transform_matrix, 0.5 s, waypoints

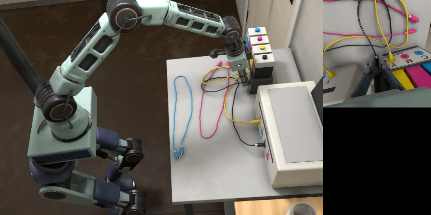R 687 137 862, 25 -1 -97, 8 100 1, 11. Camera 413 -670 1902, -5 58 -82, 99 -9 -12
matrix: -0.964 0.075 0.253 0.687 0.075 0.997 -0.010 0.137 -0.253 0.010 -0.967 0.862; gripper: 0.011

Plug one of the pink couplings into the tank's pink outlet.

matrix: -0.967 0.075 0.242 0.685 0.076 0.997 -0.007 0.137 -0.242 0.012 -0.970 0.864; gripper: 0.030
